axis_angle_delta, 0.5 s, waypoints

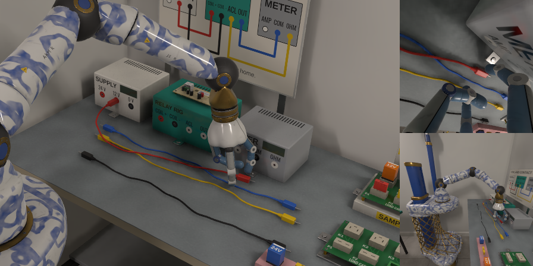R 582 -197 22, 2 -18 -98, 12 -98 18, 49, tips 0 26 107, 42 24 147, -20 12 147. Base. Camera -469 -754 863, 72 45 -53, 55 -83 6

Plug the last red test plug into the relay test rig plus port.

position: 0.1 0.0 -0.6; rotation: 0.22 -0.96 -0.17 0.1; gripper: 4.5; thumb: 0.0 0.0 0.0; index: -0.9 -0.5 0.0; middle: 0.0 -0.1 0.0
base: 0.0 0.0 0.0
